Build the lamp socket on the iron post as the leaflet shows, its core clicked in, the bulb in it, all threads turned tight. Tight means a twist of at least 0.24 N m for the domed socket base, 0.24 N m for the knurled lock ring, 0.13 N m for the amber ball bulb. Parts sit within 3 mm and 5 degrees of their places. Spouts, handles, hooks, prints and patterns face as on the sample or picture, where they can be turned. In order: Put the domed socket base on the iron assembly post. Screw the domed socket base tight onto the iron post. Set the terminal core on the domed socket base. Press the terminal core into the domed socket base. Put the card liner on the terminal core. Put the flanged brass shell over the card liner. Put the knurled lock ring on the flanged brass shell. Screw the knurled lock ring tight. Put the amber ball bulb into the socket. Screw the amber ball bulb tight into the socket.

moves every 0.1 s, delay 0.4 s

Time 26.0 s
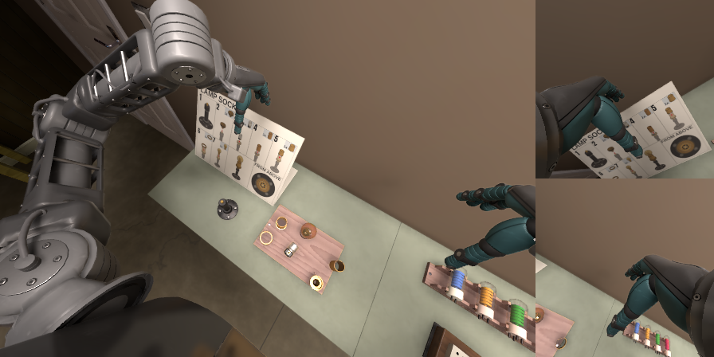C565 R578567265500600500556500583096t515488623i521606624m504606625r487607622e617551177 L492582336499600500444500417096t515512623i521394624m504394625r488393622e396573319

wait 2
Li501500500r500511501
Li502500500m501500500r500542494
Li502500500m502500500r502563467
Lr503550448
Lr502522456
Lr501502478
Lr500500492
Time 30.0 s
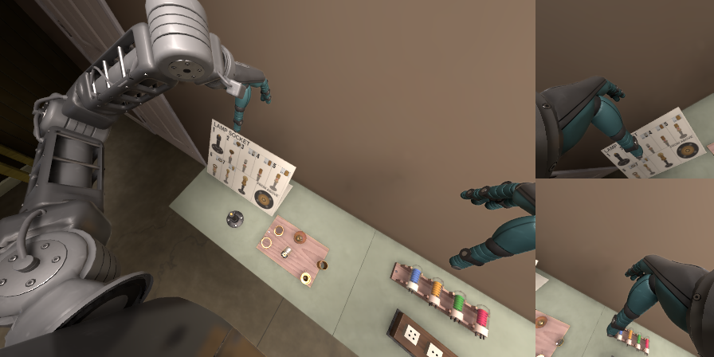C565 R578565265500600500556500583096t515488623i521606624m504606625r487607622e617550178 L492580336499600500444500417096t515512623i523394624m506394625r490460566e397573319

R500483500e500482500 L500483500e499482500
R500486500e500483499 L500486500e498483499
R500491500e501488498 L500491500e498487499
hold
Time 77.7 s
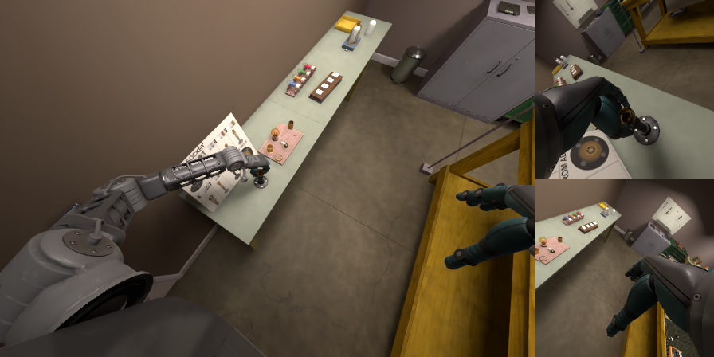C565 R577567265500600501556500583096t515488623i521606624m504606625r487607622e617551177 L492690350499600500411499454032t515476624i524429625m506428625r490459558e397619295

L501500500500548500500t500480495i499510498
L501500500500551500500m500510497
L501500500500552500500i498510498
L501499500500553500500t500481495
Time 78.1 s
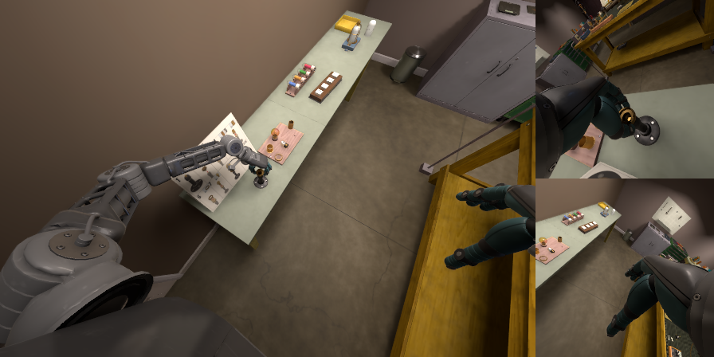C565 R577567265500600500556500583096t515488623i521606624m504606625r487607622e617550177 L491690351499600500400499509033t516476624i524429625m506428625r490458556e402615303

L502499499500553501500e556487516
L502499500500548501500
L501499500499530501500
hold
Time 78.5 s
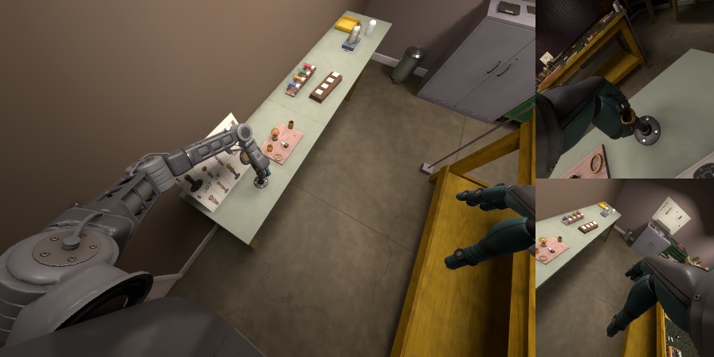C565 R577567265500600500556500583096t515488623i521606624m504606625r487607622e617550177 L491690352500600501437499578032t516476624i524429625m506428625r490457556e425614311

L501499499500502501500
Lt498488497i499507498m501507498
hold
Lt499491498i499505499m500505499
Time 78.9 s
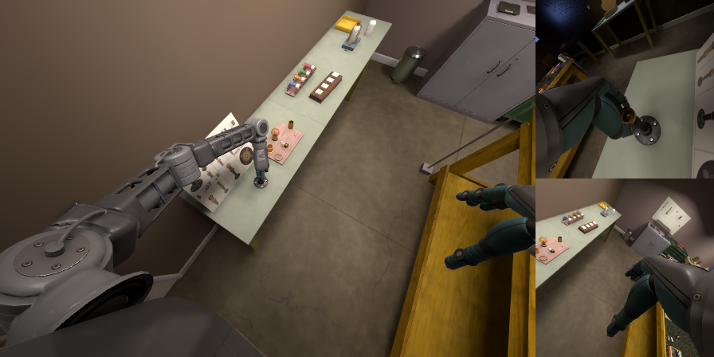C565 R578567265500600500556500583096t515488623i521606624m504606625r487607622e617550177 L491690352501600500485500599032t516476624i524429625m506429625r490457556e438610315

L501499500500498500500t500497500i500501500m499501500
L501499500500495500500t501501500i500498500m499499500
L501500500500491500500t501502500i500496500m500497500
L501500500500484500500t500503500i500495500m500496500
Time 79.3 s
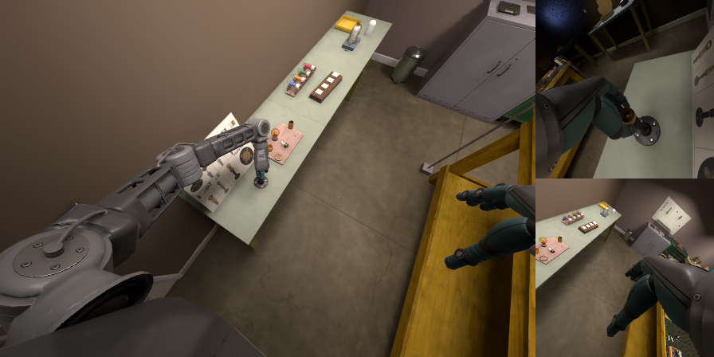C565 R577567265500600500556500583096t515488623i521606624m504606625r487607622e617550177 L491690352500600501487499599033t515477624i524429625m507429625r490457556e439610314

L499501500500468500500m500497500e466505496
L498501499500453500500t500502500i500499500r500500501
L497500499499445500500t500502500r500501502
L499500499499444500500r500501505
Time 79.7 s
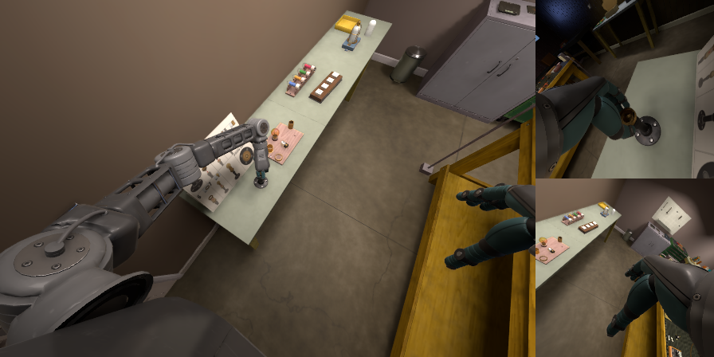C565 R578567265500600500556500583096t515488623i521606624m504606625r487607622e617550177 L491690352500600501480499598037t516479624i524427625m506427625r490457556e437611314

L500500500500446500500r500501505e448500482
L500500500500448500500r500501506
L500500499500452500500t499500500r500501505
L500500498500456499500r500501504e473504481
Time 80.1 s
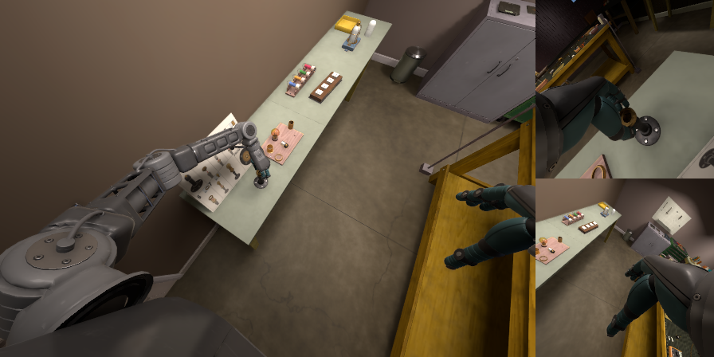C565 R577567265500600500556500583096t515488623i521606624m504606625r487607622e617551177 L491690351499600500428499570043t516482624i524424625m506424625r490457557e419614310

L500500498500458499500e483519471
L500501498500457500500e493530463
L501501499500457500500
L501500500500454501500e511534462
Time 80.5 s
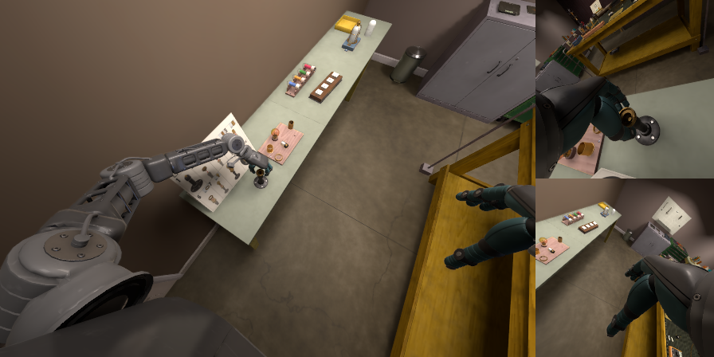C565 R577567265500600500556500583096t515488623i521606624m504606625r487607622e617551177 L491690351498600499400498503043t516482624i524424625m506424625r490459564e401613304

L500500501500450501500
L500501499500446501500
L500501500500444501500
L501500500500443502500
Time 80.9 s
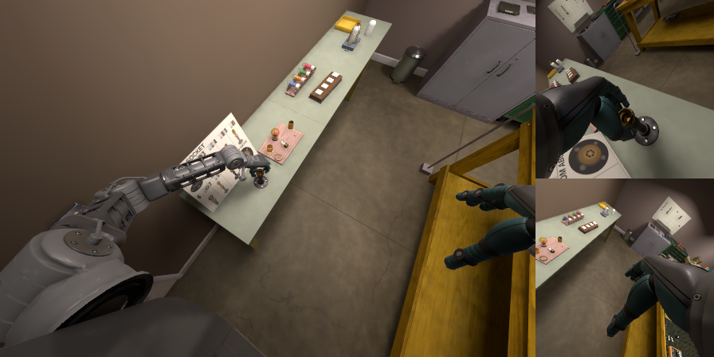C565 R578567265500600500556500583096t515488623i521606624m504606625r487607622e617551177 L492690350500600499416499445043t515482624i524424625m506424625r490460566e397623291

L502500500500444502500
L502500499500456502500
L501500499500477501500
hold
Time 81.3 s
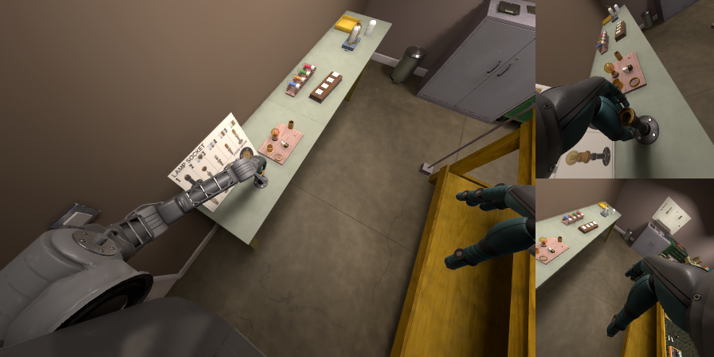C565 R577567265500600500556500583096t515488623i521606624m504606625r487607622e617550177 L492689351501600499486499401043t515482624i524424625m506424625r490460566e417640272

hold
hold
hold
L501500500500502501500t500495500i500505500m501505500
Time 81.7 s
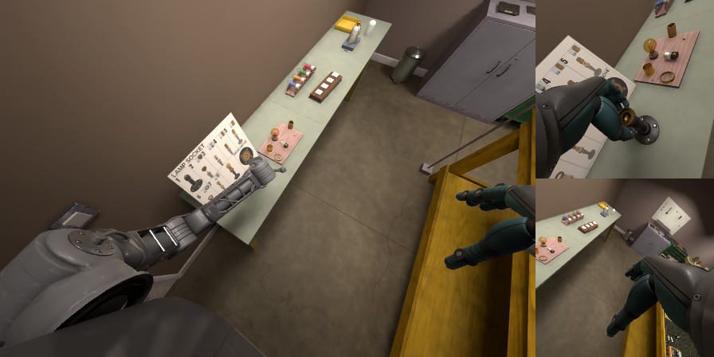C565 R578567265500600500556500583096t515488623i521606624m504606625r487607622e617551177 L493689351501600500536499407043t515482624i524424625m506424625r490460566e431643269

L501501500500505500500
L500500501500509500500t500495500i500505500m500505500e488498504
L500500500500514500500t500496500i500499500m500499500
L500501499500527500500t501493499i499503500m500504499
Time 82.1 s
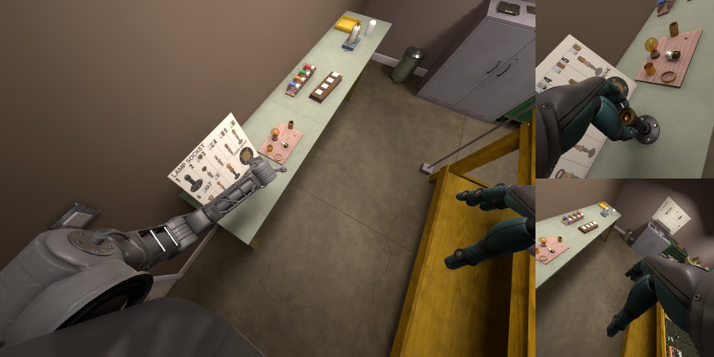C565 R577567265500600500556500583096t515488623i521606624m504606625r487607622e617551177 L493689351501600500536500407043t515482624i524424625m506424625r490460566e431643269

L500501499500540499500t502479494i499510497m500511496r500500498
L499500500500547499500t503468488i498517495m499519493r500500497e450482520
L500500500500548499500t503466487i498518495m499519493
L500499500500548499500t502466487i498518495m500520493r500500497
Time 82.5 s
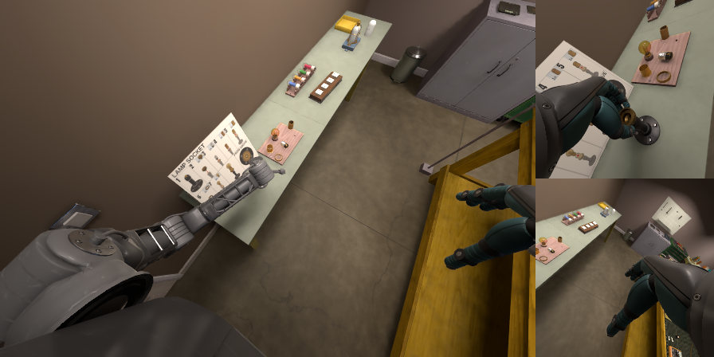C565 R578567265500600500556500583096t515488623i521606624m504606625r487607622e617551177 L493689351500600500524500403036t515479625i524428625m506427626r490460566e427642270

L500499500500548499500m500519493r500500497
L500500500499546499500
L500500500499543499500r500499497
L500499500500541499500
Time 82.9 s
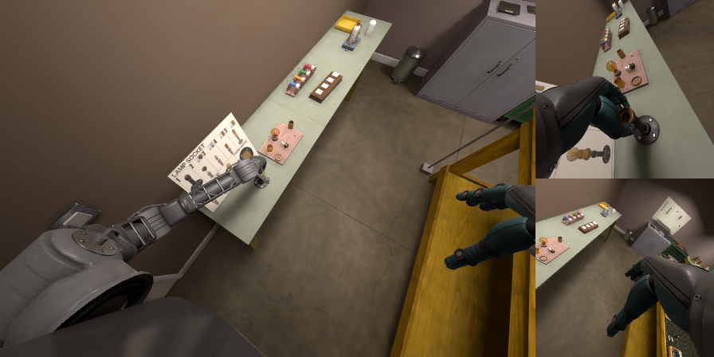C565 R577567265500600500556500583096t515488623i521606624m504606625r487607622e617551177 L493690350499600500462499407031t516475624i524429625m505429625r490460563e408636277

L500499501500541499500
L500500501499541499500r500499498
L501500500499544499500
L501499499500541499500t496466486r500499498
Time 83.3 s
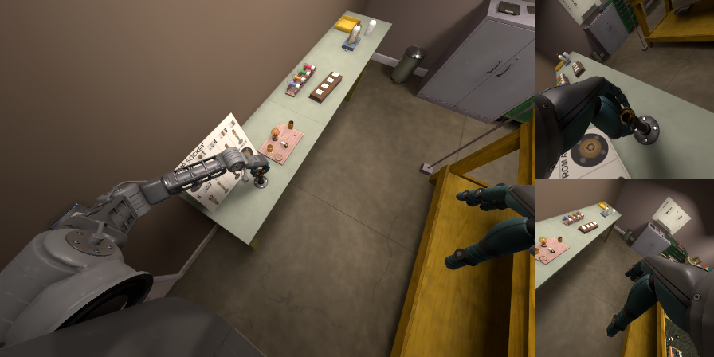C565 R577567265500600501556500583096t515488623i521606624m504606625r487607622e617551177 L492690350499600500413499450031t516475624i524430625m505429625r490459560e397622292

L501499497500525499500t491466487i498519495m501515494
L500499497t486467487r500499499
L500499499499503500500
Lt484467486m502515494
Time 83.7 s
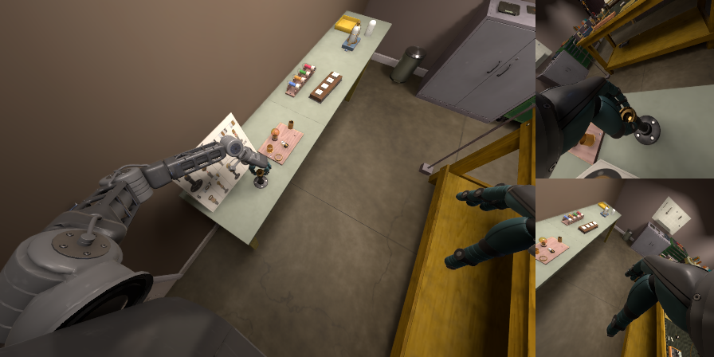C565 R578567265500600501556500583096t515488623i521606624m504606625r487607622e617550177 L491690352499600500401499514029t526475624i523428625m504432625r490458557e405617302

hold
L500499499500504500500t483467486
L500499500501512500500
L500499500501518500500
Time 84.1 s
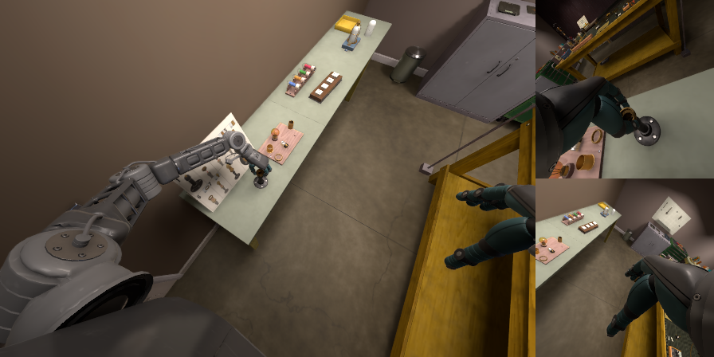C565 R577567265500600500556500583096t515488623i521606624m504606625r487607622e617550177 L491690351500600500404500527028t526474624i523430625m504432625r490457556e407617303

L500499500500513500500
hold
Lt482467486i500516495m502516493
L501499504i500513496
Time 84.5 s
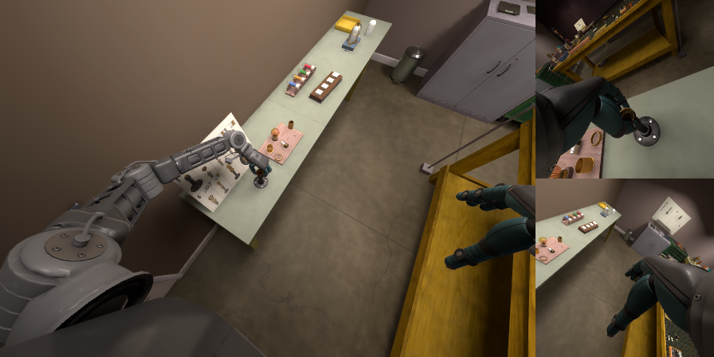C565 R577567265500600500556500583096t515488623i521606624m504606625r487607622e617550177 L491690351500600500406500533028t525474624i523430625m504432625r490457556e408617304

Lt491477493i500508498m501512496
L501499504501499500500t497495499i499502500m500503499
L501499504501497500500t500502500i499498500m499499500
L500499503500496500500t498503500i499496500m499497500
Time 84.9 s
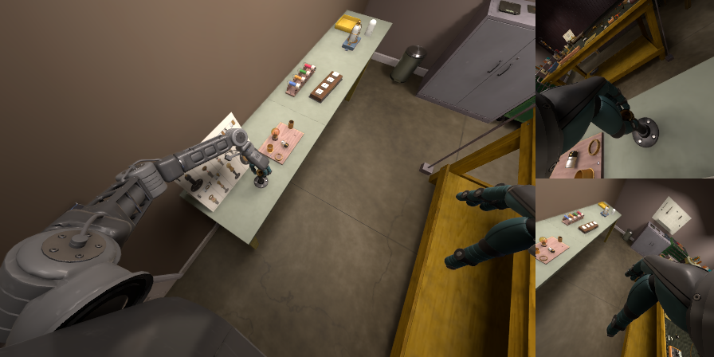C565 R577567265500600500556500583096t515488623i521606624m504606625r487607622e617550177 L491690350500600500410500543027t524473624i524433624m505430625r490457556e410617305

L500500503500496500500t497507500i499494500m499494500r500501501
L500500502500495500500t492509500i499492500m501493500r500502505
L500498501500495500500t489508500i500493500m501497500r500503506
L500492500t492503500i501498500r500502506
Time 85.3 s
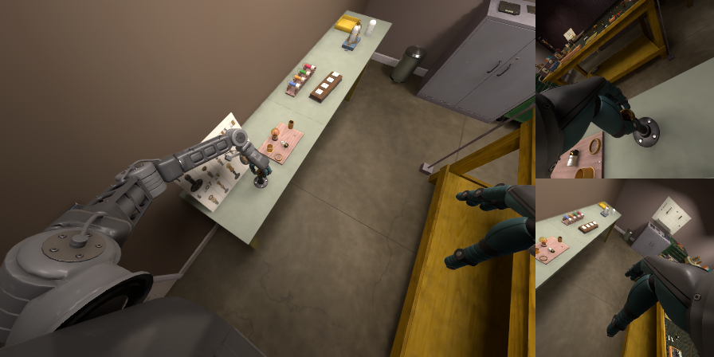C565 R577567265500600500556500583096t515488623i521606624m504606625r487607622e617550177 L491690350500600500409500541029t526475624i524431625m505429625r490457556e410617304

L500485501t496500500m501501500r500501505
L499483501r500500504
L500486500
L500493499
